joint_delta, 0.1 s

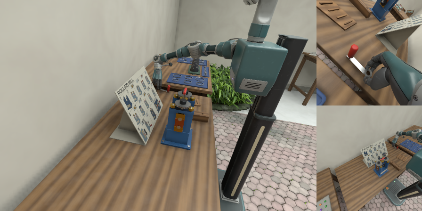R joints 76 45 -110 35 -38 85 55, 547 -383 789, -1 0 -100, -24 97 0, 18, tips 15 32 124, 23 65 125, 5 64 125, -10 40 60, -21 40 55. Torso joints 684. Base. Camera 306 910 1362, 15 -86 -49, -97 -22 8

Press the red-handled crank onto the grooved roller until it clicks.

R523517498532492502520485t505534484i497482494m500483492r500501498l500500499 B500500500
